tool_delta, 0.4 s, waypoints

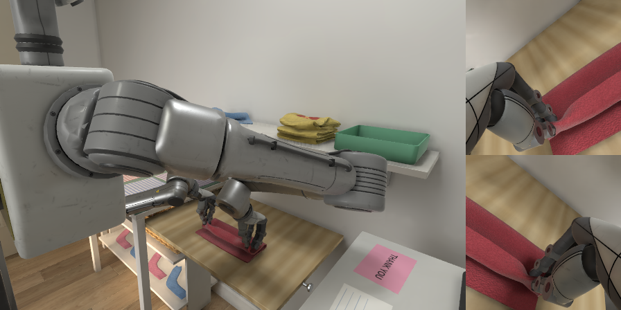R 68 526 757, 0 100 0, 67 0 74, 0, tips 17 39 133, 26 52 135, 5 50 134, -11 51 131. L -84 526 892, 0 100 0, -67 1 -75, 0, tips 17 -39 134, 26 -52 135, 8 -52 136, -12 -51 131. Base. Camera 1299, 1 29 96, 100 -2 0

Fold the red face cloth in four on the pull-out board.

R500516488t505536481i493478488m501489494r500500500 L500484488501500500500t505462481i493522489m497512493r500499500 B500500500
